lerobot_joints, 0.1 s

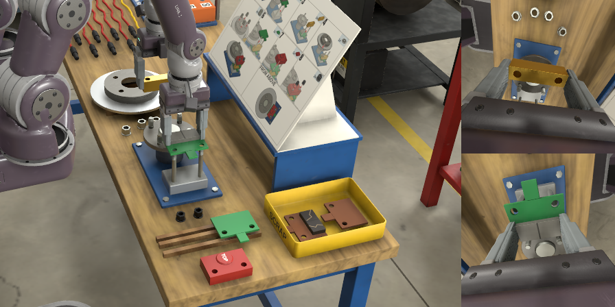R joints -18 22 27 109 0 22 -69, 383 -82 134, 0 0 -100, -100 4 0, 66. L joints -18 5 45 94 -1 36 -73, 389 82 177, 0 1 -100, 100 -4 0, 84. Torso joints 745. Base. Camera -112 -1325 1070, 35 72 -59, 91 -40 6
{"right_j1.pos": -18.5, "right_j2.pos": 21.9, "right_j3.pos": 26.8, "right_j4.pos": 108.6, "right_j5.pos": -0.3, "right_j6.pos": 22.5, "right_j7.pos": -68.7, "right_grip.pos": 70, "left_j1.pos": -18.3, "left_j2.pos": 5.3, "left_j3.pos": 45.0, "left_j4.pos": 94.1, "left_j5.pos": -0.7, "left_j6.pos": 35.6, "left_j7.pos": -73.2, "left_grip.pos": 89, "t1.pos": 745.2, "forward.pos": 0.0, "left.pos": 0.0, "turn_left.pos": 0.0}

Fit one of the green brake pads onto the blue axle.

{"right_j1.pos": -18.5, "right_j2.pos": 22.4, "right_j3.pos": 27.1, "right_j4.pos": 108.4, "right_j5.pos": -0.3, "right_j6.pos": 22.0, "right_j7.pos": -68.6, "right_grip.pos": 59, "left_j1.pos": -18.3, "left_j2.pos": 5.3, "left_j3.pos": 44.9, "left_j4.pos": 94.1, "left_j5.pos": -0.7, "left_j6.pos": 35.7, "left_j7.pos": -73.2, "left_grip.pos": 78, "t1.pos": 745.3, "forward.pos": -0.1, "left.pos": 0.1, "turn_left.pos": 0.0}
